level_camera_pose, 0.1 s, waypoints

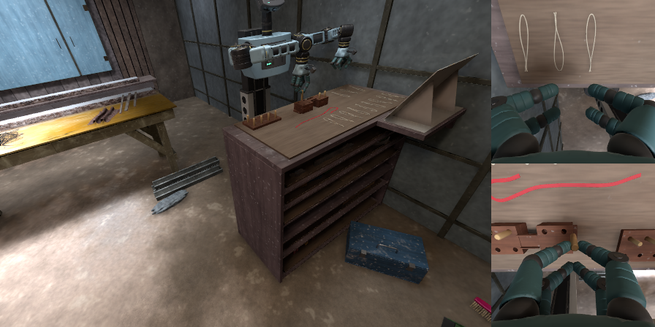R 261 385 1210, -1 100 0, -83 -1 -56, 6, tips 19 -9 130, 19 13 130, -19 5 130, -19 -5 131. L 578 379 1521, 0 100 0, -84 0 -55, 34, tips 19 25 109, 19 -25 110, -19 -25 110, -19 25 110. Base. Camera 1403, -5 57 82, 100 8 0
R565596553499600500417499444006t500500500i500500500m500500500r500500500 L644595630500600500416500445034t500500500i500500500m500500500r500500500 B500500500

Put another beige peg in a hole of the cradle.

R579601561500600501416500445000t500509496i500486494m500485493r500515493 L644595630500600500417500445034
